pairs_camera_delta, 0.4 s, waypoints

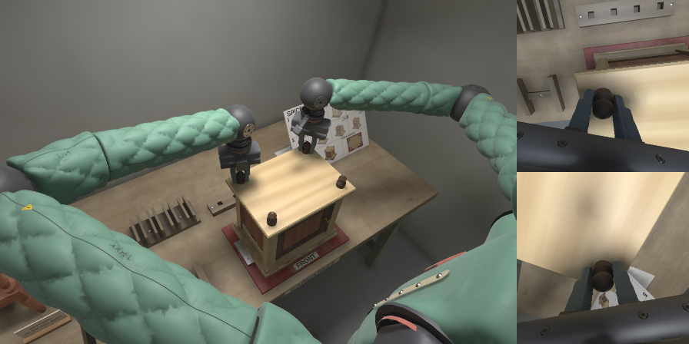R 158 -78 1007, -1 67 74, -93 -28 24, 27. L -54 17 915, -1 67 74, 98 -15 15, 27. Base. Camera 998, 1 -67 -74

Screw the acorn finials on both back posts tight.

R: position x=+0 y=+0 z=+0 rotation rx=-0.4 ry=+20.3 rz=+22.3 grip=-27 | L: position x=+0 y=-1 z=+0 rotation rx=-0.4 ry=+20.4 rz=+22.3 grip=-27 | base forward=+0 left=+1 turn_left=+0.0
